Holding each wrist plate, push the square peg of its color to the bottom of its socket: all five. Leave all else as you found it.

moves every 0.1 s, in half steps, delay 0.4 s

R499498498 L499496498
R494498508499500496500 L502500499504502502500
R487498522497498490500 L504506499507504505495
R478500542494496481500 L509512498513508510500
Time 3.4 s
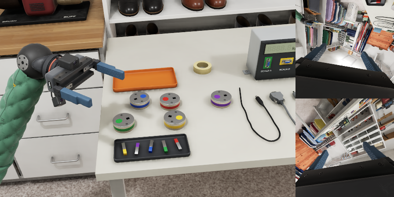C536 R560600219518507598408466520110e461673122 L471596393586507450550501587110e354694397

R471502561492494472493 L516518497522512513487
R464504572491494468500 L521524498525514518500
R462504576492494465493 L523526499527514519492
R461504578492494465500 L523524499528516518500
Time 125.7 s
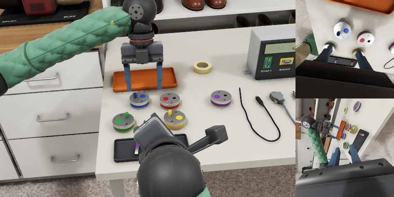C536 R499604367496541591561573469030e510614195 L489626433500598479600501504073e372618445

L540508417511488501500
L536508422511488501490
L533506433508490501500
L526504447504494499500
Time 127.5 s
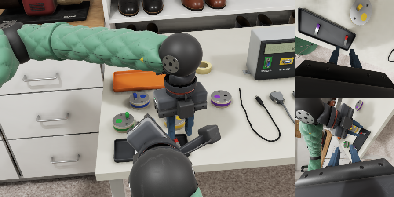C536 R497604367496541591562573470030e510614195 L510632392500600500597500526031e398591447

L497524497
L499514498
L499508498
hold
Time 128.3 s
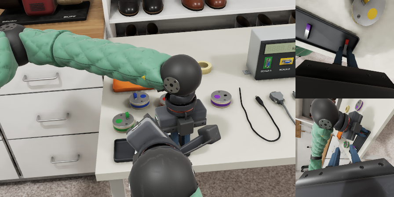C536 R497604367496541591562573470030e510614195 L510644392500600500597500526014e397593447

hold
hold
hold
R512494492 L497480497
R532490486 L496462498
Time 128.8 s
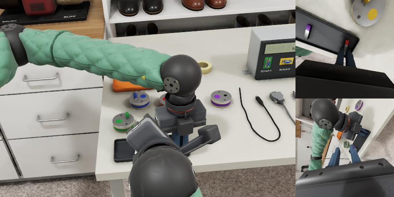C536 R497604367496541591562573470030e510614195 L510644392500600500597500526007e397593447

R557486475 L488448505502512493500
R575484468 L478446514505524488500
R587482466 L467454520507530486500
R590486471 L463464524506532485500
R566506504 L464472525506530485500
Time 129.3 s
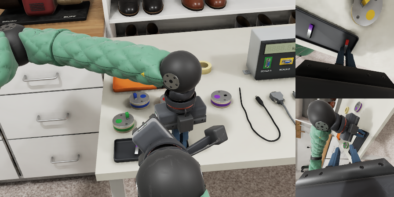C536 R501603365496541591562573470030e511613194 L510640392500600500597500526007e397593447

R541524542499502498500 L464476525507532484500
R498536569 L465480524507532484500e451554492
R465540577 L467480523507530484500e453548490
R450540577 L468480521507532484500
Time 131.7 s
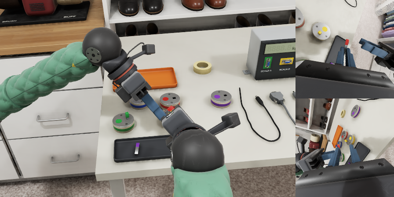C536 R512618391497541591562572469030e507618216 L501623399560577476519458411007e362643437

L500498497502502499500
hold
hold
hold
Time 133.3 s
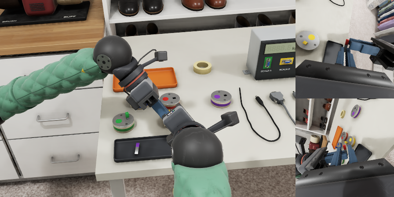C536 R512620395497541591561573469020e507619220 L507625394562573470504459409007e365642438

R499498498500500500480 L497496497
hold
hold
hold
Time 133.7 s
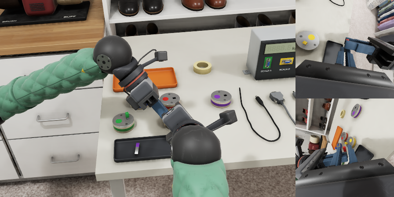C536 R512621397497541591561573469020e506620223 L507625394562573470504459409007e365642438

hold
hold
hold
hold
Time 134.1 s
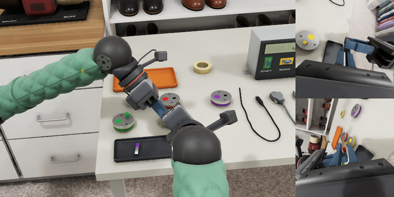C536 R512621397497541591561573469020e506620223 L507625394562573470504459409007e365642438

L499496498500500500513
hold
hold
hold
L491490502e498490501
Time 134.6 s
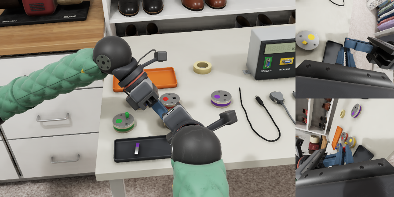C536 R512621397497541591561573469007e506620223 L507625394562572470504459409007e365642438

L481478506
L476470512495492504500
R496496498 L476472521492480509500
L481478527489474515500
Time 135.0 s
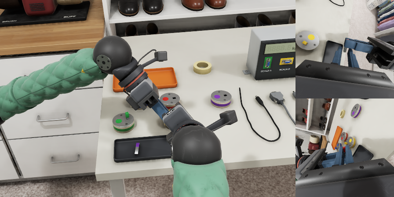C536 R512621397497541591561573469007e506620223 L507625394562572470504459409020e365642438

L489490530487472516500
R500494497502500499500 L496498532486470514500
R502490499504498492500 L500502531486468514500
R503486500507498484500 L500502528487468516500
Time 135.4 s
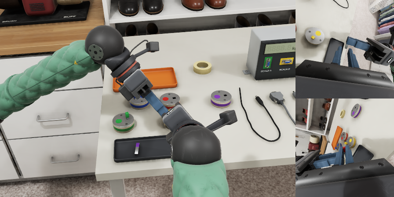C536 R512621397497541591561573469007e506620223 L502619398561574473515456412020e363642438

R504480499511496475500 L501504526487470516500
R507476496511494470500 L502504524488470513500
R509474498513494468500 L502504524488468513500
R508472501514494467500 L501504526487468516500
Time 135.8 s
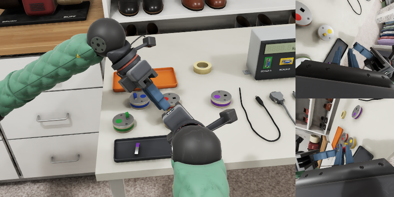C536 R513620397498539592565571471007e506619222 L502620405558579478540450423020e364640438

R508474501514494467500 L501504523487470516500e506474510
R507474499513496466500 L500504521486470514510
R506476498514496467500e500500503 L500504521486470514500
R507476499514494467500e503484500 L500504521487470516517
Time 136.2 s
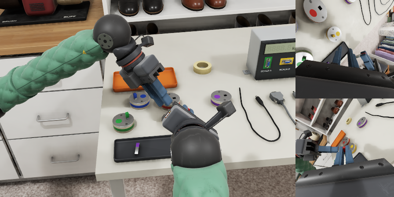C536 R515616398502531595580557480007e506618221 L503622411553583484562448441020e365637440

R507476499513494466500e507456499 L501504520487468516500
R506476498514494467500e510434499 L501502520486468514508
R506476498513494468500e508434504 L500502521488470513500
R506480498511494470500e505440503 L500504521489470515508
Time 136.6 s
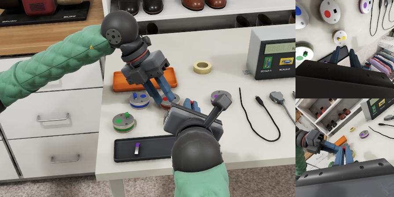C536 R517611398505520598593536488007e507618219 L503623417547587486579452463037e367633441

R503482497511496475500e503452510 L501502520487470516500
R503484497509496479500e501466507 L501502520486470514508
R499488498506496485500e499478511 L500504521486470514500
R499492498e499484514 L501502523486470514507
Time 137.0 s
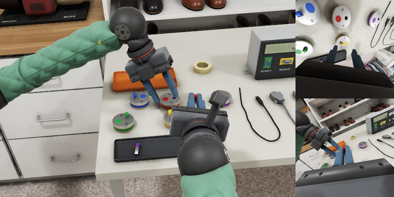C536 R520607398504510599599512495007e509608217 L504625422539591487591459488053e369629443

Re499486514 L500504521488470513500
R496498498502500499500e499484511 L501504523487468516508
Re499482511 L502504524487468516500
L501504526488470513508
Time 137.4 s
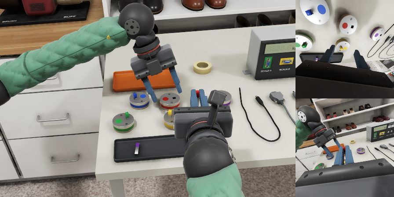C536 R521604398502504600600498498007e509603217 L504627427532594485594470514068e371626444

L500504528486470514500
L502504527488472513500
L504504526489476512500
L501504523492480509500
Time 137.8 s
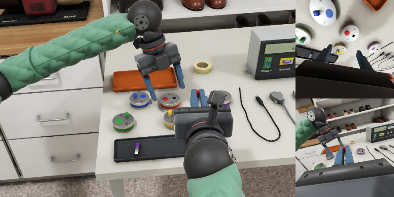C536 R521604398502503600600498498007e509603217 L505629432524595482591484539084e374622445

L500502516495488507500
L499498508498492504503
L500496503
hold
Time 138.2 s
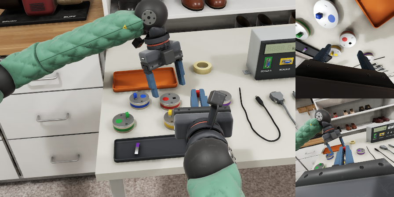C536 R521604398502503600600498498007e509603217 L506630439519596477582497558084e376619445

hold
hold
hold
hold
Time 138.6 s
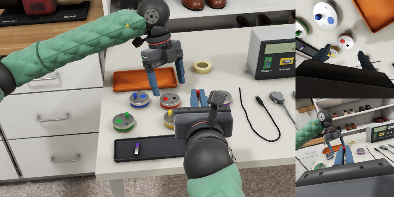C536 R521604398502503600600498498007e509603217 L506631441518596477579500562087e377618446

hold
hold
hold
R494496500
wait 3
L497510497500502500491
L499526496
L497538497
L497538497499500498500
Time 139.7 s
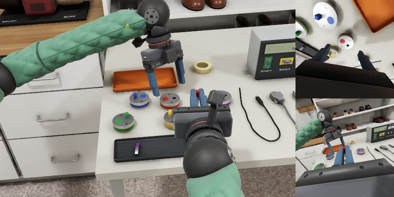C536 R520604398502503600600498498007e509604217 L506631441518596477579500562087e377618446

L497534497
L499524498e498494501
L499518498
L499508498
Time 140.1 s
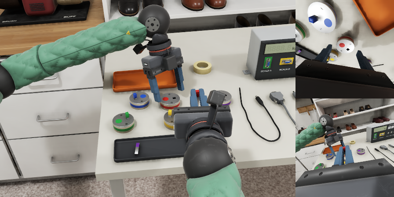C536 R521604398502503600600498498007e509604217 L506638440517596477579500561078e376620445

L499502498
hold
hold
L497496497500500500460
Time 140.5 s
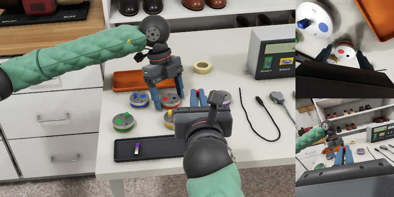C536 R521604398502503600600498498007e509604217 L506644440518595476579500561078e374621445

L497496497500500500460
L497496500500500500460
L497494500502500499460
L499494498502500499490
L497496497500500500490
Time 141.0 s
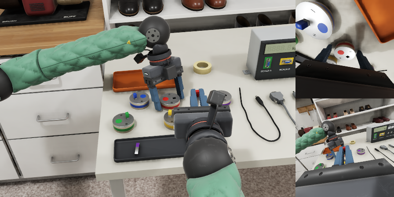C536 R521604398502503600600498498007e509604217 L506644440518595476579500561078e374622445

L497496497500500500490
hold
hold
hold
hold
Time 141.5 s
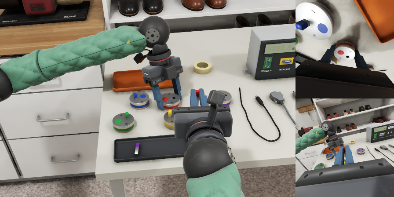C536 R521604398502503600600498498007e509604217 L506644440518596477579500561059e374622445

R496494483 L499480498
R494492471 L499462496500502500500
R494494481500502500500 L502440480500504500500
R496498501 L507428462499504498500
R497500515 L514436439499506498500
R499500517 L520452418497510500500
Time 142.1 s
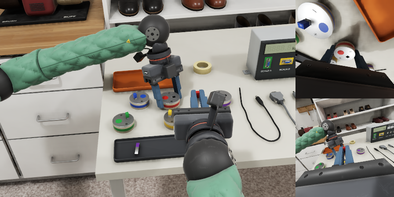C536 R521604396502503600600497498007e509604215 L506642440518596477579500561059e374622445

R498500510 L522462405497512500500e533450508
L522466403497510497500e535446507
L522468403497510497500
L522470405496510498500
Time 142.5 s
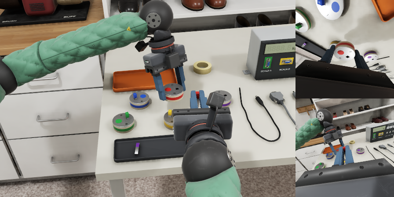C536 R520604396503503600600498497007e509607215 L508630433518595476581500558059e378617446

R494496500 L520474418497508500500
L514480436499506498500
L508484454
L505488469499502498500
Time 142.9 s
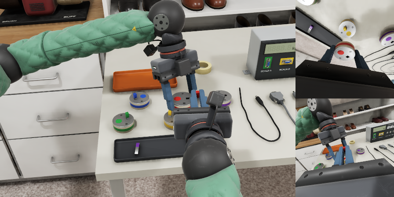C536 R521605398503503600600497497007e509607216 L514623410516595473586500551059e385608447

L503490485
hold
hold
hold
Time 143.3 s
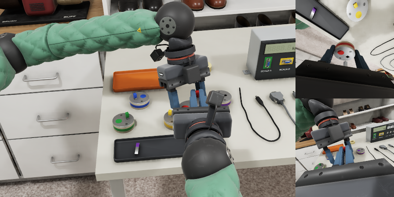C536 R520604398503503600600497497007e509607217 L517620397516594471588500548059e391600448

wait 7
R497498500
R498502501498500501500
R500506503 L497496497
R498506501
R496508498
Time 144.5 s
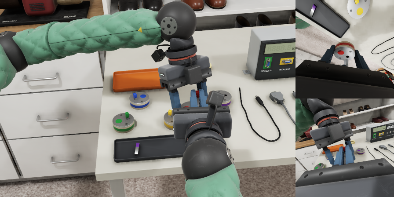C536 R521605398503503600600497497007e509607217 L518620396516594471588500547059e392598448

R496508495
R497506497
R496506498
R496508498
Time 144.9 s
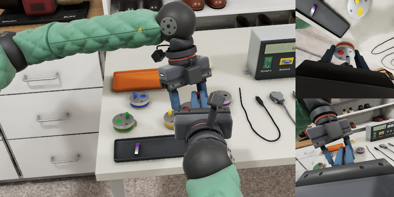C536 R521606399503504600600498497007e509606217 L518620396516594471588500547059e392598448

R496508498
R496508498
hold
hold
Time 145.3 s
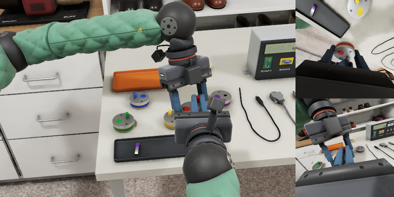C536 R521609398503504600600498497007e509608217 L518620396516594471588500547059e392598448

hold
hold
hold
hold
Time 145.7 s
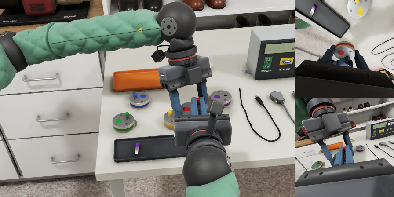C536 R521610398503504600600498497007e509610217 L518620396516594471588500547059e392598448

hold
R496498498500500500510
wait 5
R498496494
R496494480
R495494463500500503500
R494496453501498510500
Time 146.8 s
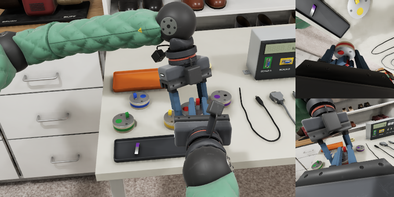C536 R521610398503504600600498497017e509610217 L518620396516594471588500547059e392598448

R495494454500498518500
R496496467498496528500
R496500480496496535500
R496498485496496535500
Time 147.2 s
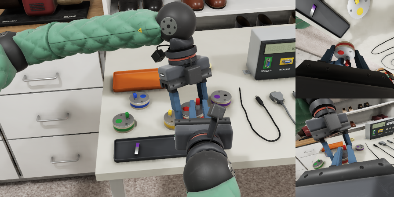C536 R521610395503504600600498497017e509611213 L518620396516594471588500547059e392598448

R496500485497496537500e499384511
R500500487497496537500
R499504490496496535534
R500504494496498535500
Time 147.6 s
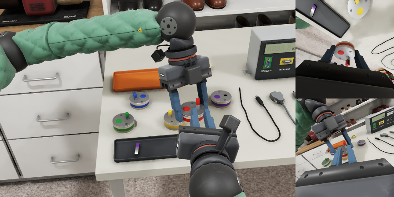C536 R521610387500506600598519499017e511601206 L518620396516594471588500547059e392599448

R500504500495498538540
R500506503494496536540
R500504506496496535523
R498504507497496537500
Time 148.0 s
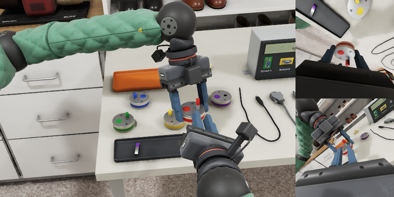C536 R522611385495508600589545501020e510579207 L518620396516594471588500547059e392598448

R500504506497496537500
R498502507496496535500
R498500510497498537500
R498500510497498537500
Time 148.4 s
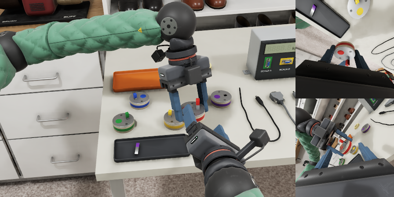C536 R522612385491509599575566501083e507564213 L518620396516594471588500547059e392598448

R496502508496496535500
R498498510496496535500
R495500510497498537500e494514536
R493498511497498534500e501528526
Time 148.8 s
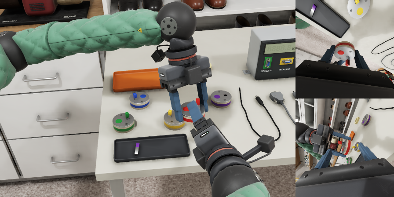C536 R523614387485508599551586500083e504557220 L518620396516594471588500547059e392598448

R498498510496498532500e499524530
R496498511498498528500e496518532
R492498515500498521500e500530528
R489498525499498511500e502540530
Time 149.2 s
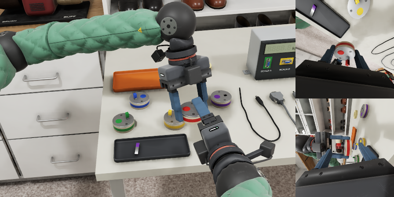C536 R522615390481506598525597499083e502555225 L518620396516594471588500547059e392598448

R489498530
R492498525500500500500
R494496515
R497496505
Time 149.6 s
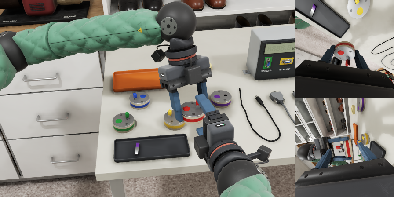C536 R522615393478504597504600497083e502559228 L518620396516594471588500547059e392598448

R497496500
hold
R497496497500500500460
R499496498500500500460
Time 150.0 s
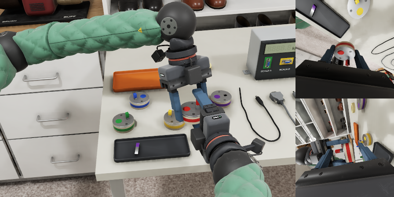C536 R520615399477504597502600496083e502562232 L518620396516594471588500547059e392598448

R499496498500502500460
R497498497500502500460
R497498497500500500460
R497496497500500500460
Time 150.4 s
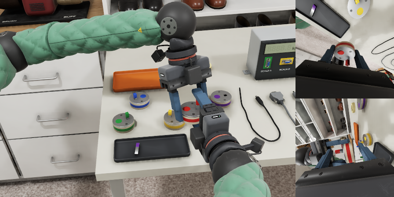C536 R520615399477504597502600496071e502562233 L518620396516594471588500547059e392598448

R496496498500500500460
R496496498500500500460
hold
hold
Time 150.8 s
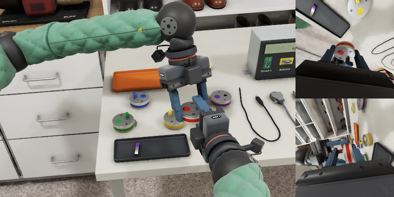C536 R520615399478504597502600497043e502563232 L518620396516594470588500547059e392598448

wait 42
R497496497500500500519
hold
hold
hold
hold
hold
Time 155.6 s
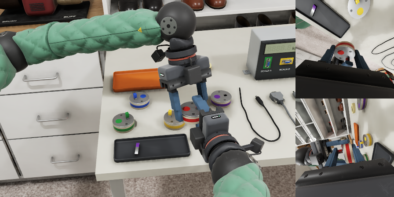C536 R520615399478504597502600497049e502563232 L518620396516594471588500547059e392598448

hold
hold
hold
R499496498
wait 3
R499498496
R501496483
R505496469
R510494447499500498500
R510494428495500494497
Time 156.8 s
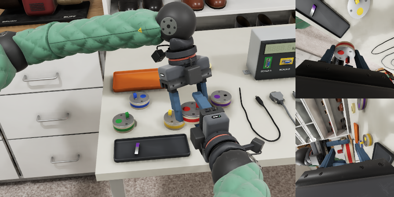C536 R520615399478504597502600497062e502563232 L518620396516594471588500547059e392598448

R499492430488502486500
R482490445483502477500 L496494501
R472486458480502473492 L493500516
R470486468478504474483 L490506535500498500500
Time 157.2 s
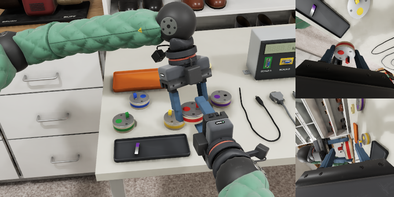C536 R522615393478504597503600496062e503561226 L518620396516594471588500547059e392598448

R468486472479504476500 L482514560501494502500
R465484472481502477491 L476518583503492500500
R470484473483502480500 L472522594504490502500e466542497
R472484476486502483497 L471524598504488502500e471536496
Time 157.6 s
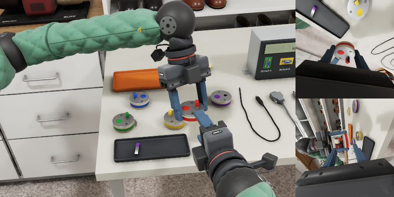C536 R520613380481518597517597485051e502548216 L517620398516594471588500547059e391600448

R478488480490502488500 L474524593504488502500e473528496
R481492484494502492500 L476524589504490502500
R488494492 L480526575504492502500
L482534562503494503500
